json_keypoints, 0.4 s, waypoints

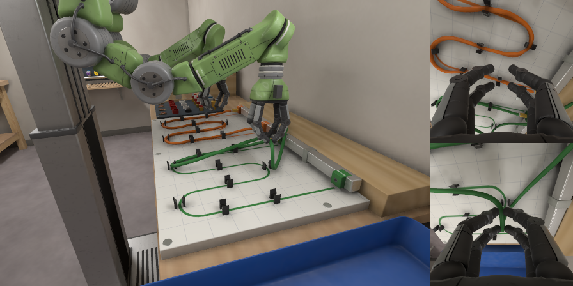R 430 -303 66, -7 -11 -99, 100 -7 -6, 5, tips 18 -10 147, 18 11 148, -18 13 147, -18 -8 147. L 379 29 74, 0 0 -100, 97 26 0, 24, tips 19 20 147, 18 -20 146, -18 -20 147, -18 20 147. Base. Camera 150 -815 299, 24 89 -40, 96 -27 -3
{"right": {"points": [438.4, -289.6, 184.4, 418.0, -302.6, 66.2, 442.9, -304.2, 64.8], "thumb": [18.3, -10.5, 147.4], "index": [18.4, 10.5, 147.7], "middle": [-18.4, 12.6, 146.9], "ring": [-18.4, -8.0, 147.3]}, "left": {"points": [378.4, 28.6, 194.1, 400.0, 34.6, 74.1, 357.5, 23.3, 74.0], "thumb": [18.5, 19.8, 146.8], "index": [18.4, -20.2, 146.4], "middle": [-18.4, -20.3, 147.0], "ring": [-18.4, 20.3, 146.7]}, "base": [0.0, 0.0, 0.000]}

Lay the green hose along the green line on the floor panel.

{"right": {"points": [440.1, -288.4, 138.4, 424.0, -307.7, 20.7, 443.7, -311.5, 20.3], "thumb": [18.5, 9.6, 137.7], "index": [18.4, -17.4, 132.8], "middle": [-18.4, -14.2, 133.3], "ring": [-18.4, 18.4, 132.6]}, "left": {"points": [379.3, 29.1, 193.6, 400.8, 35.0, 73.7, 358.4, 23.7, 73.6], "thumb": [18.3, 20.6, 147.0], "index": [18.4, -20.1, 146.5], "middle": [-18.4, -20.2, 147.0], "ring": [-18.4, 21.2, 146.9]}, "base": [0.4, 0.0, 0.001]}
